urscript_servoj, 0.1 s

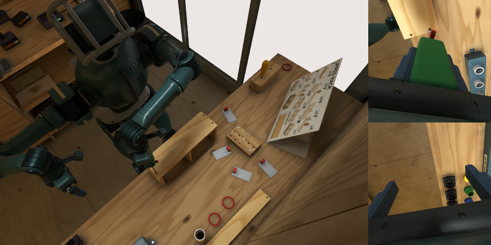R joints 120 87 -87 124 -69 115 -49, 293 -374 345, 0 1 -100, 100 0 0, 110. L joints 114 -10 -94 70 -65 90 -40, 402 -135 322, 1 0 -100, 87 -49 1, 42. Torso joints 444. Base. Camera 767 -203 1147, -40 28 -87, 68 73 -8
servoj([2.0937, 1.5246, -1.5256, 2.1643, -1.2056, 2.0135, -0.8506]) # right
rq_move(0) # right
servoj([1.9906, -0.1708, -1.6477, 1.2286, -1.1396, 1.5702, -0.6983]) # left
rq_move(158) # left
set_torso([0.444])
set_base([0.000, 0.000, 0.0000])

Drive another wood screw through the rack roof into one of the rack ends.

servoj([2.0941, 1.5254, -1.5253, 2.1654, -1.2052, 2.0136, -0.8501]) # right
servoj([1.9844, -0.1698, -1.6519, 1.2358, -1.1450, 1.5629, -0.6940]) # left
rq_move(182) # left
set_base([0.000, 0.000, -0.0002])
